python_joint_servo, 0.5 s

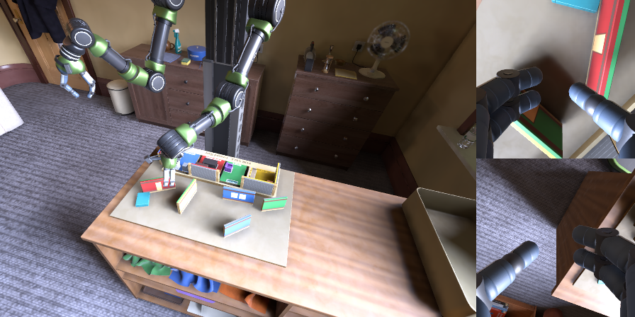R joints 21 17 124 -22 -105 -158, 490 -418 354, 0 0 -100, -56 83 0, 30, tips 0 -24 146, 12 23 146, -12 23 147. L joints -15 35 56 34 -107 51, 626 13 134, 14 -11 -98, -82 -57 -6, 24, tips 0 21 146, 12 -20 147, -12 -20 147. Torso joints 719. Base. Camera 1136 402 825, -72 -15 -68, -28 96 8
right.servo_j([0.372, 0.304, 2.159, -0.385, -1.835, -2.762])
right.gripper.move(0.030)
right.move_thumb(0.000, -0.024, 0.146)
right.move_index(0.012, 0.023, 0.146)
right.move_middle(-0.012, 0.023, 0.147)
left.servo_j([-0.254, 0.604, 0.978, 0.598, -1.872, 0.889])
left.gripper.move(0.024)
left.move_thumb(0.000, 0.021, 0.146)
left.move_index(0.012, -0.020, 0.147)
left.move_middle(-0.012, -0.020, 0.147)
torso.move(0.719)
base.move(0.000, 0.000, 0.000)

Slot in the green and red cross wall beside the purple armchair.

right.servo_j([0.361, 0.303, 2.167, -0.394, -1.841, -2.760])
right.gripper.move(0.029)
right.move_middle(-0.012, 0.022, 0.147)
left.servo_j([-0.248, 0.599, 0.985, 0.600, -1.877, 0.884])
left.move_middle(-0.012, -0.020, 0.146)
base.move(0.002, -0.089, 0.000)
